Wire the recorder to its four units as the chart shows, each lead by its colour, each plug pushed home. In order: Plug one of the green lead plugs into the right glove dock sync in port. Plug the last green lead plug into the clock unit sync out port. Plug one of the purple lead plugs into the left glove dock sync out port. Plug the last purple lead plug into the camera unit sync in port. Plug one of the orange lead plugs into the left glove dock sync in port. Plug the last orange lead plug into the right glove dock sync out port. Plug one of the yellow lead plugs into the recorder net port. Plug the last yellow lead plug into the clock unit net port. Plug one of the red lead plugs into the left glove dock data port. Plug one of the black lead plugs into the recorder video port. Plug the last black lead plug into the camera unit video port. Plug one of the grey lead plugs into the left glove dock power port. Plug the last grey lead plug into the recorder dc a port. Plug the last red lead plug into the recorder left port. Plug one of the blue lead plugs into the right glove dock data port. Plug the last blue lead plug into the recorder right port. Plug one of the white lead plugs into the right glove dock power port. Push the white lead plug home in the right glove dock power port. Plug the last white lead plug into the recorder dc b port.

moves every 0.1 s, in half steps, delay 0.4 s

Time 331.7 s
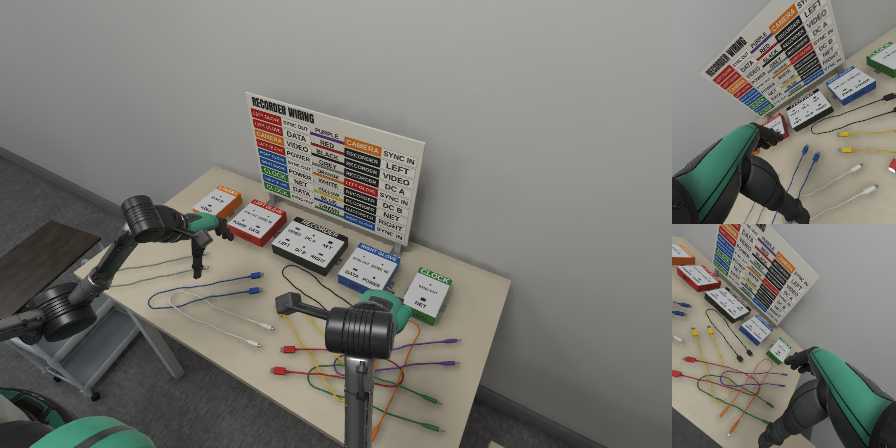C545 R507641332500600500538500592096t515488623i521606624m504606625r487607622l472604602e492660259 L426660392501600500463500407096t515512623i521394624m504394625r487393622l472396602e354668361

hold
L500502500
R500502500e494498496 Le494496496
Re488496491 Le488488489
Re482490489 Le485480485
R498500498e481488487 Le483478483
Re479488485 Le481478483
Re481486487 Le483478485
R500500500e482488489 L500500502e487480487
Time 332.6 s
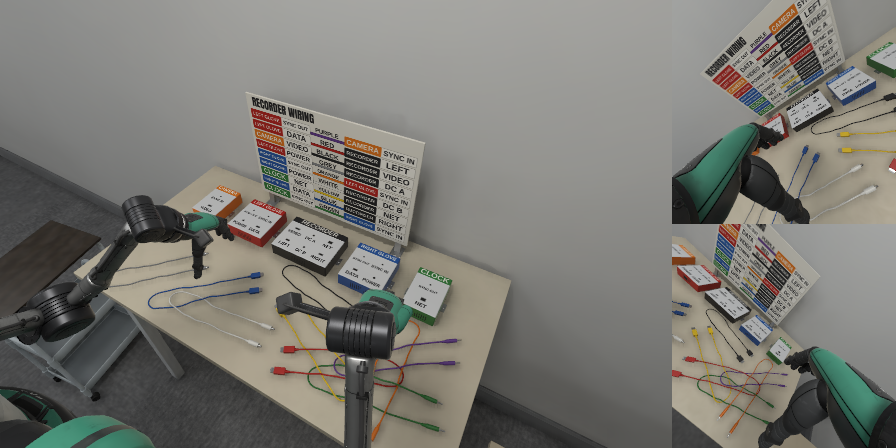C545 R507641333500600500538500592096t515488623i521606624m504606625r487607622l472604602e491659258 L426660392501600500463500407096t515512623i521394624m504394625r487393622l472396602e353667360

R500498500e488490491 Le490486492
Re494494496 L500498500
hold
hold
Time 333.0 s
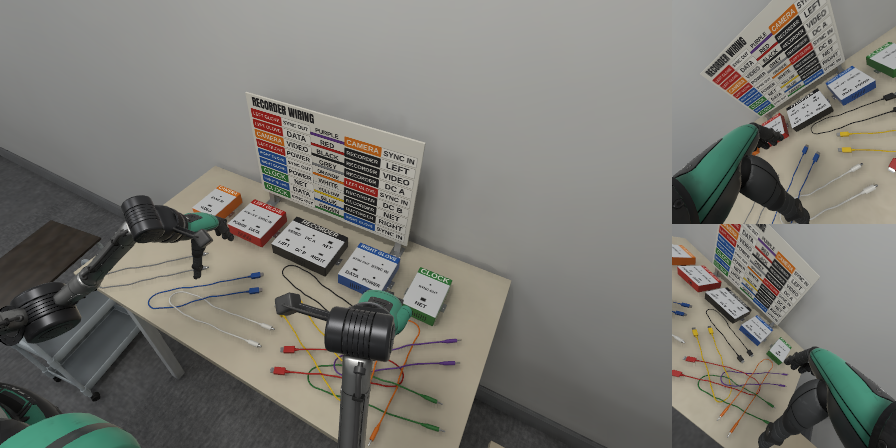C545 R507641332500600500538500592096t515488623i521606624m504606625r487607622l472604602e487656256 L426660392501600500463500407096t515512623i521394624m504394625r487393622l472396602e349662357

hold
hold
hold
B502497499
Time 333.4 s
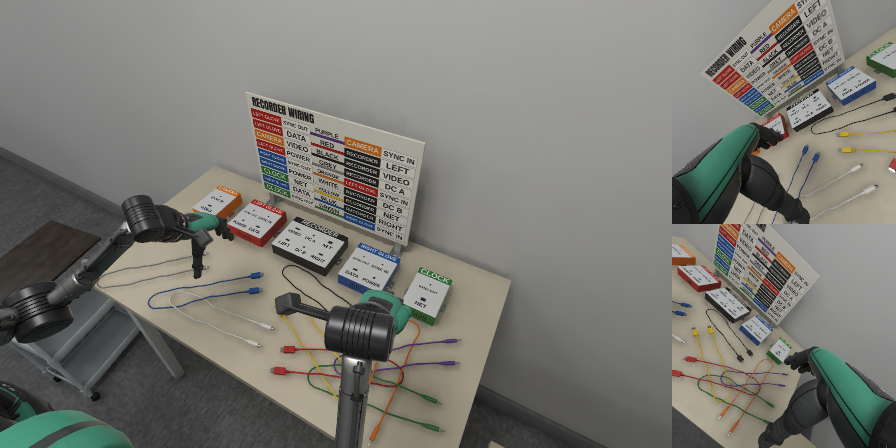C545 R507641332500600500538500593096t515488623i521606624m504606625r487607622l472604602e485655255 L426660392501600500463500407096t515512623i521394624m504394625r487393622l472396602e348660356

B506490497
L502500500 B512480494
B517469490
B522459487
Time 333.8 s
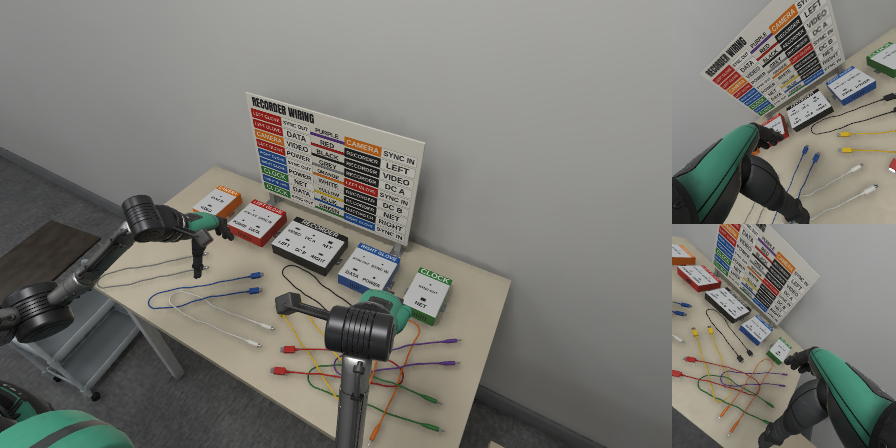C545 R507641332500600500538500593096t515488623i521606624m504606625r487607622l472604602e485655255 L426660392501600500463500407096t515512623i521394624m504394625r487393622l472396602e348660356

B527452485
B531446483
B533442482
B533439481
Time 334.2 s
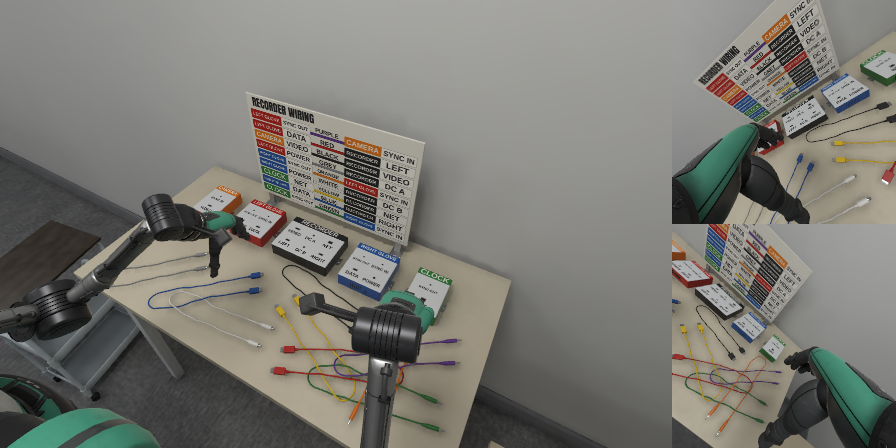C545 R518641331501600500540499592096t515488623i521606624m504606625r487607622l472604602e493655254 L438660392501600500461500408096t515512623i521394624m504394625r487393622l472396602e358660358

B533439481
B533441482
B531445483
B528451485
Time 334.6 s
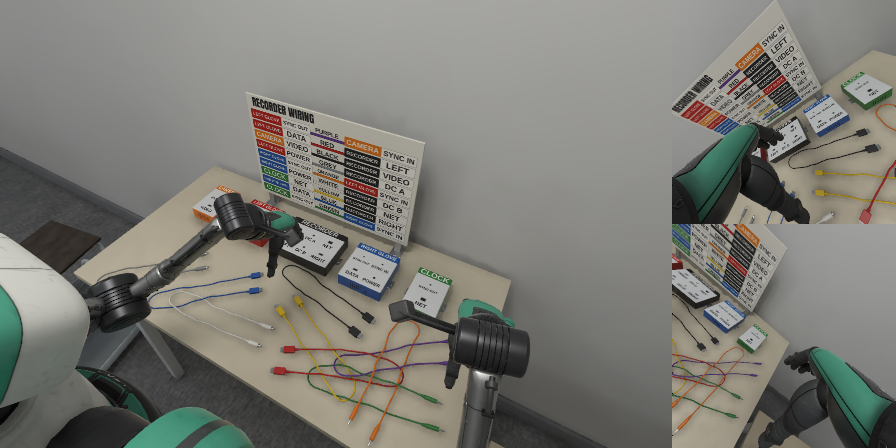C545 R551641327500600500545500589096t515488623i521606624m504606625r487607622l472604602e523655250 L474660392501600500456500410096t515512623i521394624m504394625r487393622l472396602e394660362

B523459487
B518468490
B512478493
B507489496
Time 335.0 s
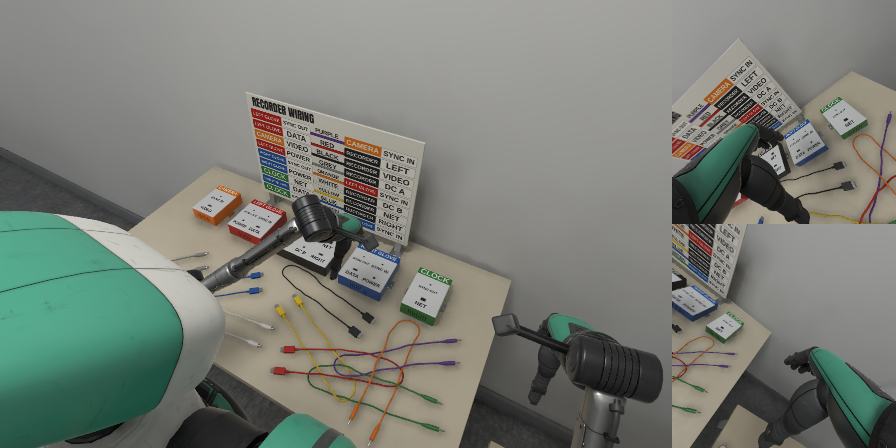C545 R579642321500600500549500587096t515488623i521606624m504606625r487607622l472604602e547655246 L506660390500600500452500413096t515512623i521394624m504394625r487393622l472396602e423660364

hold
hold
hold
hold
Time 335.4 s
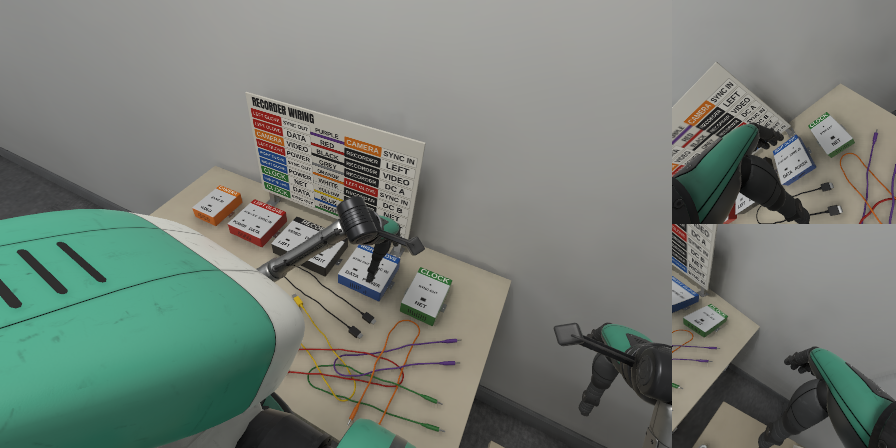C545 R591642317500600500551500586096t515488623i521606624m504606625r487607622l472604602e557655244 L519660388500600500450500414096t515512623i521394624m504394625r487393622l472396602e435660364

hold
hold
Ri499500500m500490500r500497501
Ri497500500m500466493r500476499l501488505
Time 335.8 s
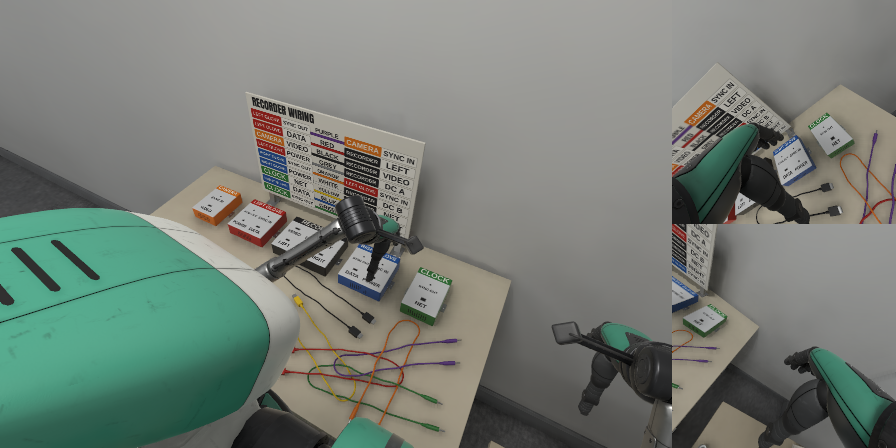C545 R590641318500600500551500586096t515488623i521606624m504606625r487607622l472604602e558655244 L518660389501600500450500414096t515512623i521394624m504394625r487393622l472396602e437660365

Ri495500500m501445471r501442481l505457504
Ri495500500m502450457r502439455l507437481
Rm502472461r502461450l505449456
Rm501492479l503476457
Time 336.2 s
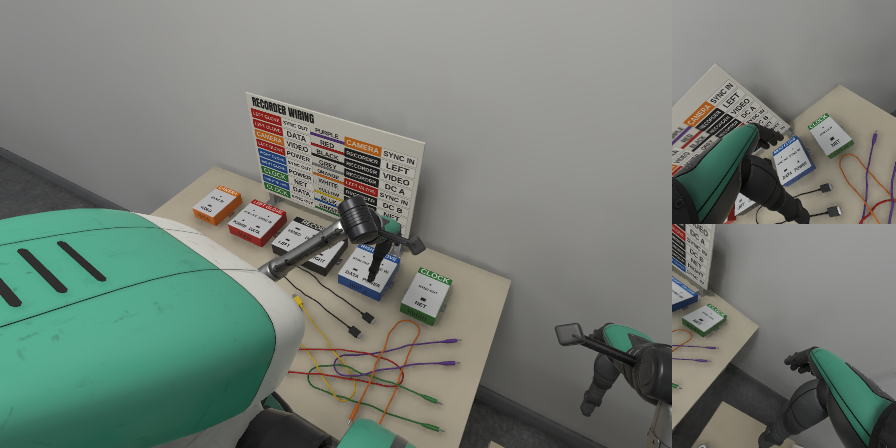C545 R590641318500600500551500586096t515488623i520606624m504593625r487600623l472602604e558655244 L519660389501600500450500414096t515512623i521394624m504394625r487393622l472396602e437660364

Rm501497492r501499488
Rm500500494l500501491
Rm500500496r501500498
Rr500500498l500501497
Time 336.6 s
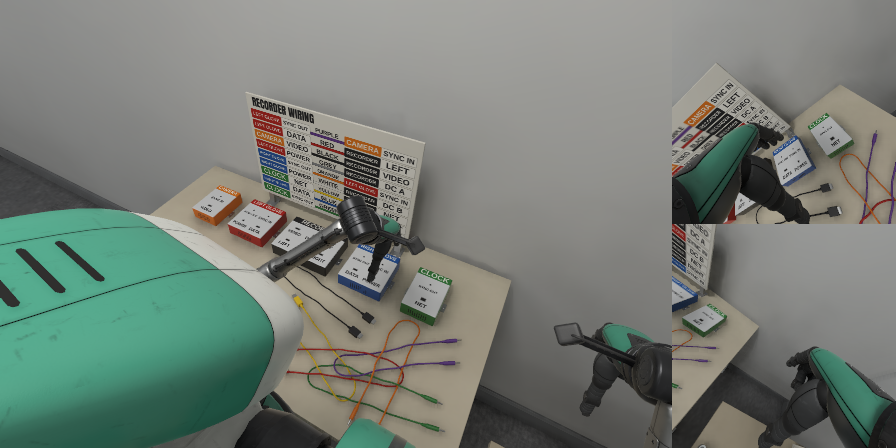C545 R591641318500600500551500586072t515488623i515605624m506544582r489540576l478538576e558655244 L519660389501600500450500414096t515512623i521394624m504394625r487393622l472396602e436660365

Rr500501496 Lm500501500
Li498500500m500515500r500508501l500501501
Rr500500498 Li496500500m500547485r500538496l502520507
Li495500500m501555465r502563471l505552498
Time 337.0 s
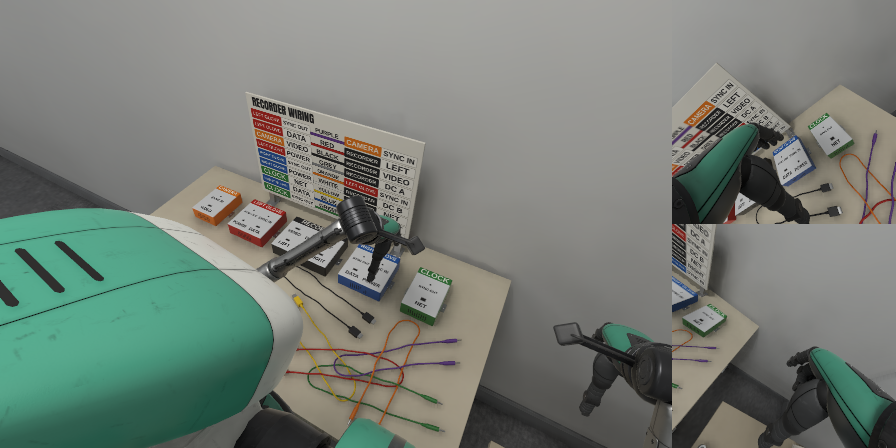C545 R590641318500600500551500586072t515488623i515605624m506544575r490540569l478538560e558655244 L519660389501600500450500414096t515512623i521394624m504394625r487393622l472396602e436660364

Lm502543453r502555450l507563471
Li498500500m502519463r502528451l505543452
Lr501505472l502514460
Ll500500482
Lr500499497
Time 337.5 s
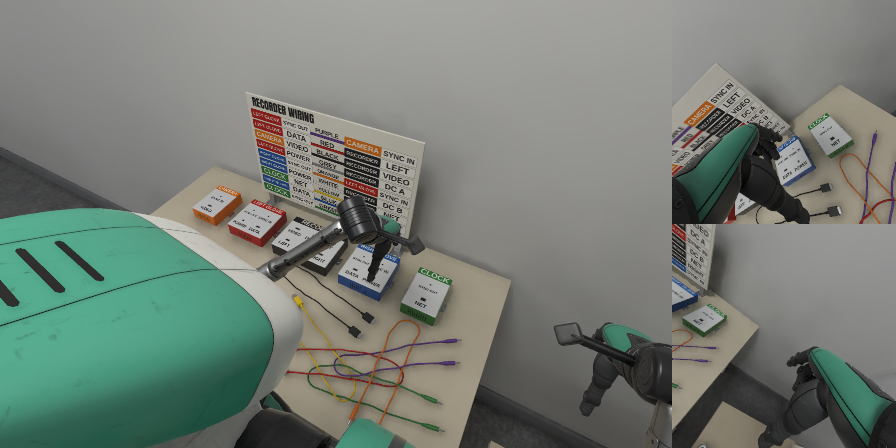C545 R590641318500600500551500586072t515488623i515605624m506544575r490540566l478539559e558655244 L519660389501600500450500414081t515512623i517394624m504438611r487432616l474419609e436660364

Lr500500498l501500498
hold
hold
hold
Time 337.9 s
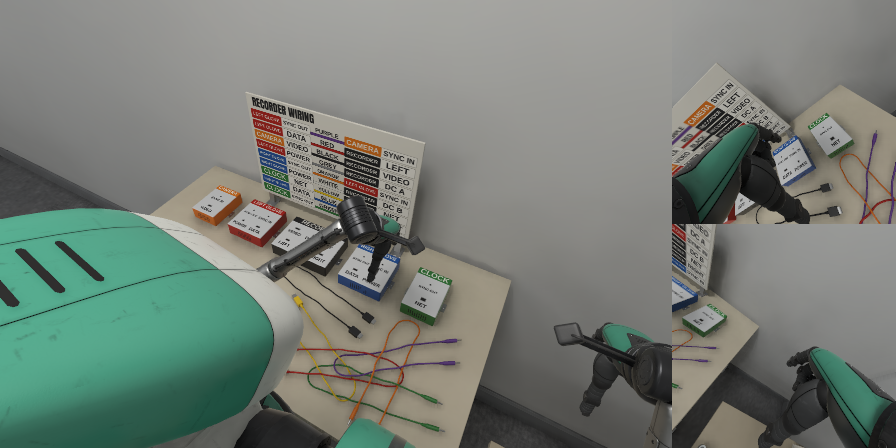C545 R590641318500600500551500586072t515488623i515605624m506544575r490540566l478539559e558655244 L519660389501600500450500414072t515512623i516395624m506457574r490459567l478461561e436660365

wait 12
L516534465494496490500t500496501i500503501e482508503
L533570431491494480500t500491501i500509501e464512508
L540590412487492475500t500489501i500511501e460514508
L540590410487492475500t500488500i499512500e470522491
L540592410487492475500t500489496i499512491e479540465
L540594410487492473500t500488489i500513485e484550447
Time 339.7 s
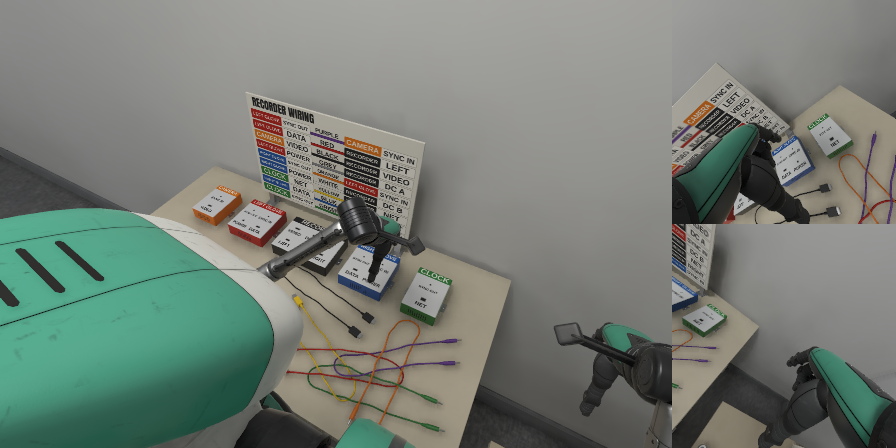C545 R591641318500600500551500586072t515488623i515605624m506544575r490540566l478539559e558655244 L520662386503600499450500413071t515512623i516395624m506457574r490460566l479461560e435661365

L540596412487492473500t500488483i501511484
L538598414489494476500t501492486i502510490
L535604421491494478500t501490491i502511496
L531608431491494480500t501489497i501510499
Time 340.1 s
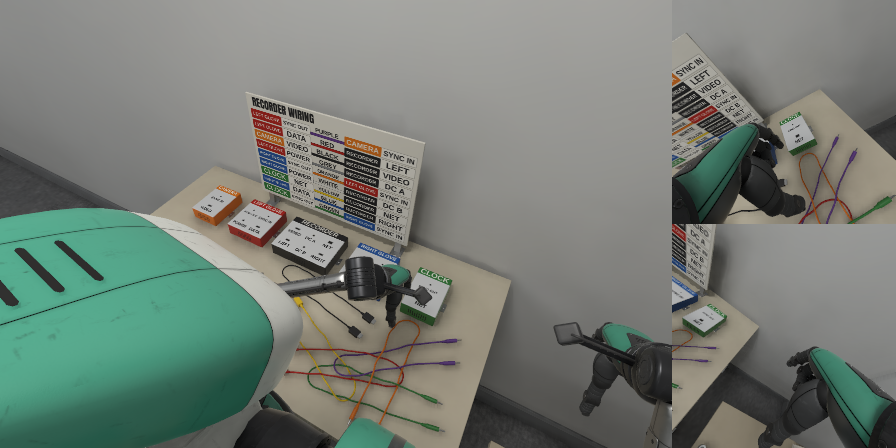C545 R590641318500600500551500586072t515488623i515605624m506544575r490540566l478539559e558655244 L528680368520598491455501411047t515497624i515411624m506457574r490460566l479461560e429665363

L524606447493496482500t501489499i500505500e490522456
L516596463497496488500t500492500i500505500e493514468
L507562482498498494500t500501500i501504499m500500499r500500499l500500499
Lt499506500i500502500m500499500r501500500l500499500
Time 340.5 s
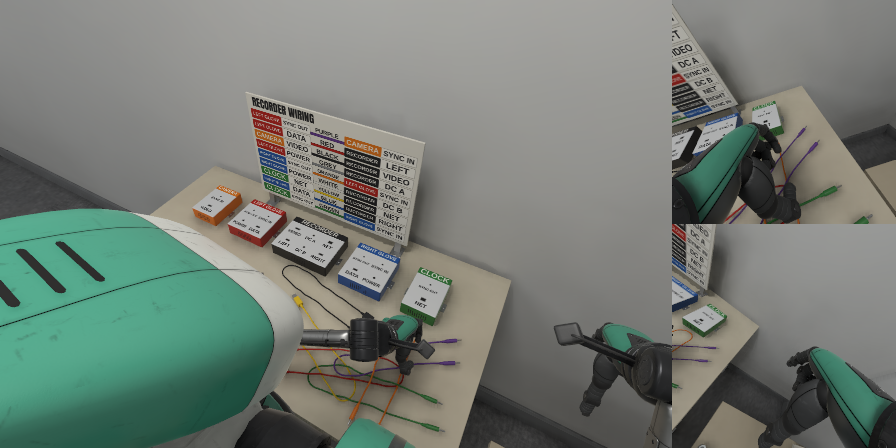C545 R590641318500600500551500586072t515488623i515605624m506544575r490540566l478539559e558655244 L537703348538591484460500408024t517482607i517428608m506457574r490460566l479461560e426676347

L502500502500500498500t500501500i500501500r500500501
L500498502t501497500r500500501
Lt501496500
Lt500498499i500503499l500501500
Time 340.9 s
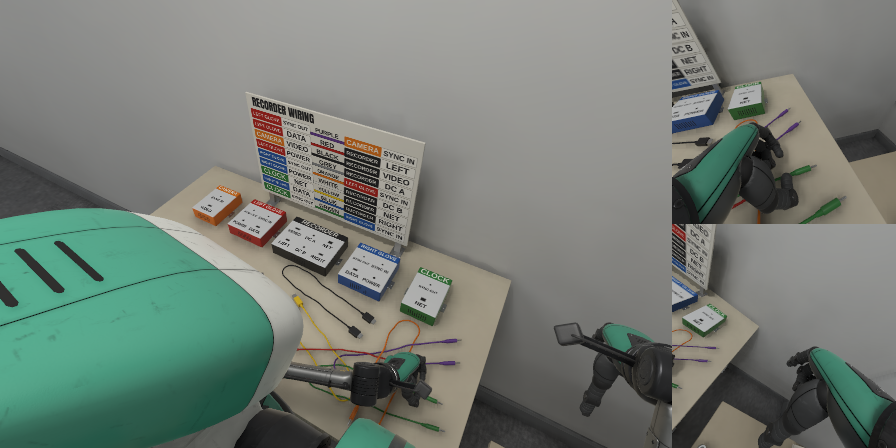C545 R591641318500600500551500586072t515488623i515605624m506544575r490540566l478539559e558655244 L540719341544588482462500407013t517473606i517434608m506457574r490460566l479461560e425678343

Lt500493497i501508497m500500498r500500497l500500498
Lt500498500i500499500m500501500r500500499l500501500
Lm500500501
Li499495502m500500501r500500501
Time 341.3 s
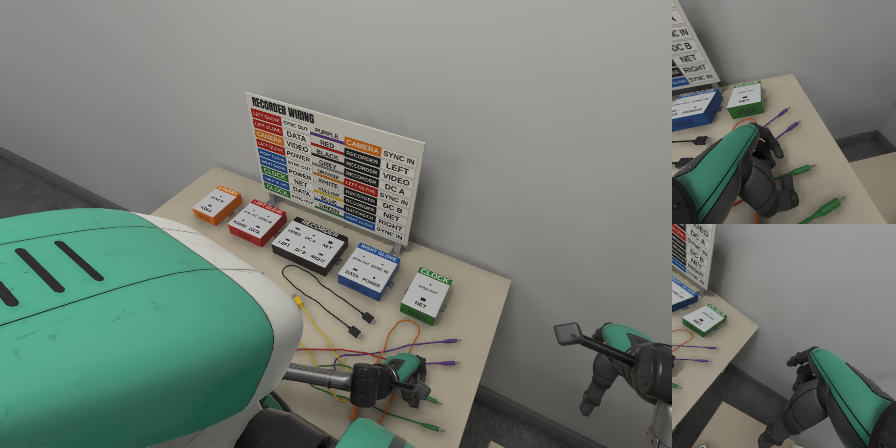C545 R590641318500600500551500586072t515488623i515605624m506544575r490540566l478539559e558655244 L540719341545587481462500407013t517474607i517434608m506456574r490460566l479460560e425678343

Lr500500501
hold
hold
hold
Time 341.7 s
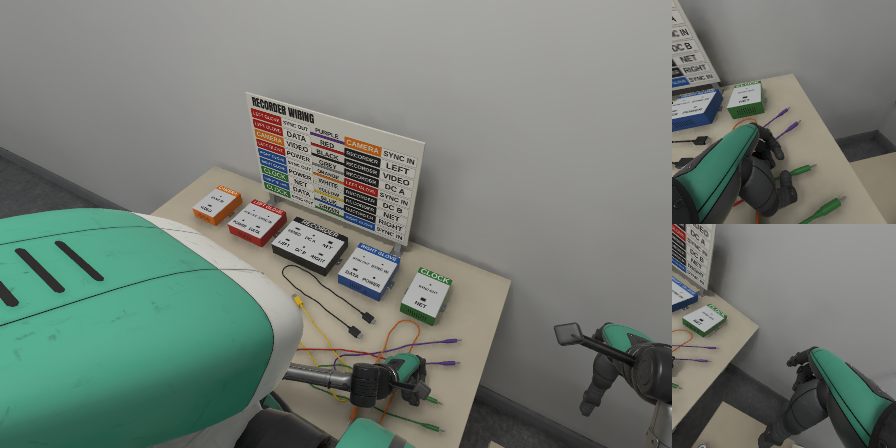C545 R590641318500600500551500586072t515488623i515605624m506544575r490540566l478539559e558655244 L540719341545587481462500407010t517471606i518435607m506457574r490460565l478461559e425678343

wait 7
L516518493500502500500
L533534485500504500500
L533538485500504500500e534490497
L522530491e525486513
L510524496e517488517
L504516498e509492512
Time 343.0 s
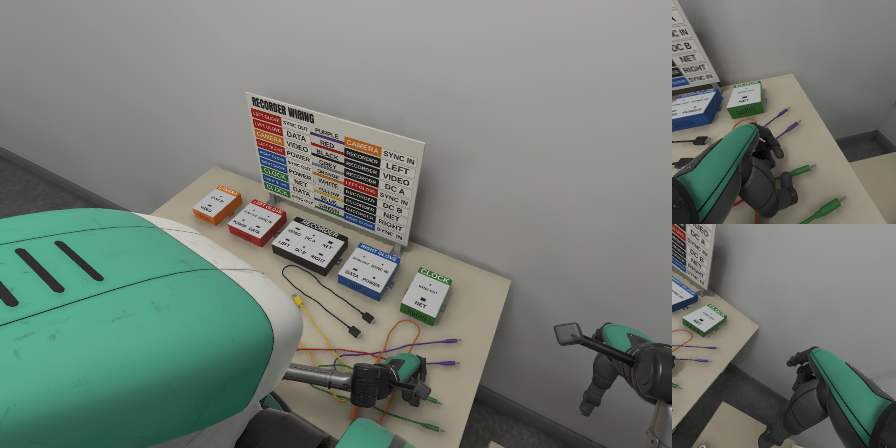C545 R590641318500600500551500586072t515488623i515605624m506544575r490540566l478539559e558655244 L542721340545587481461500408011t517471606i517434608m506456574r490460566l478462560e428678341

L498510500
hold
hold
hold
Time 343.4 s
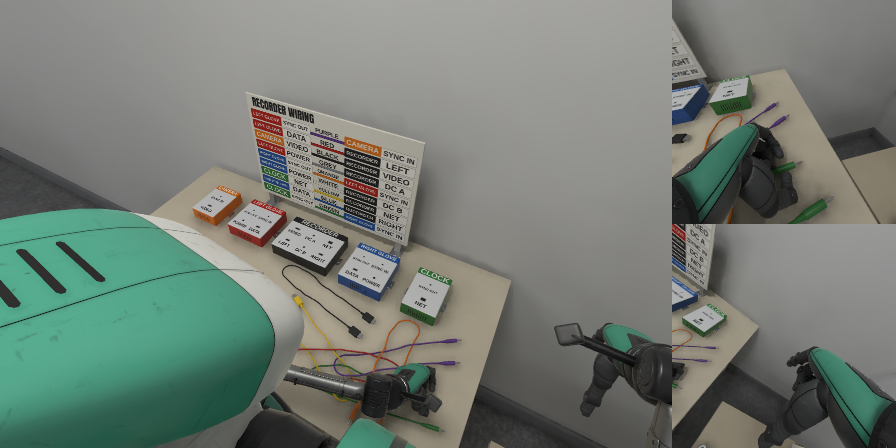C545 R591641318500600500551500586072t515488623i515605624m506544575r490540566l478539559e558655244 L547727338544587480460500408011t517471606i517434608m506456574r490460566l478462560e432676344

hold
hold
L500502500
L500504500e504494510
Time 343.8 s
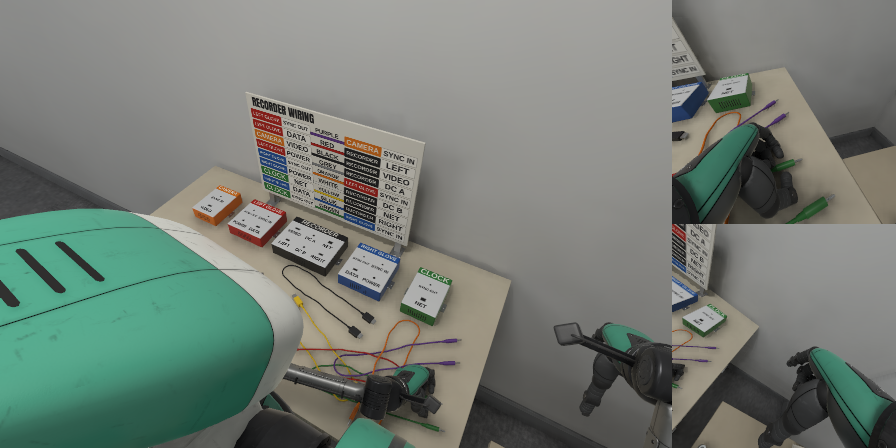C545 R590641318500600500551500586072t515488623i515605624m506544575r490540566l478539559e558655244 L546728338544587480460500408011t517471606i517434608m506456574r490460566l478462560e432676344

hold
hold
hold
hold
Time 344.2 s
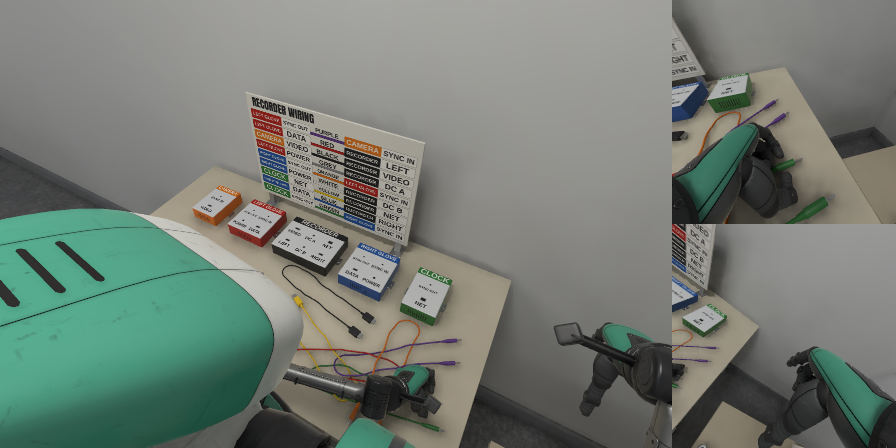C545 R590641318500600500551500586072t515488623i515605624m506544575r490540566l478539559e558655244 L546729338544587480460500408011t517471606i517434608m506456574r490460566l478462560e432675344

hold
L500502500t500501500
L500504500e504494508
Le504492510
